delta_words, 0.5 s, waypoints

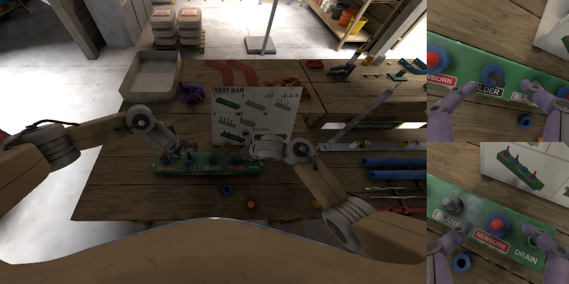R 115 617 332, -24 89 39, 92 9 39, 73, tips 0 -45 146, 0 44 147. L -117 607 330, 18 95 25, 90 -26 36, 66, tips 0 42 146, 0 -41 146. Base. Head 0 57. Camera 738, 0 84 54, 100 0 0

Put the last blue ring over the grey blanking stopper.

R right 20 up 50 near 34 tipaway 14 ccw 10 tipleft 2 open 1t500500500i500501500 L left 30 up 42 near 35 tipnear 1 ccw 53 tipright 35 open 1t500500500i500500500 B500500500 E500500
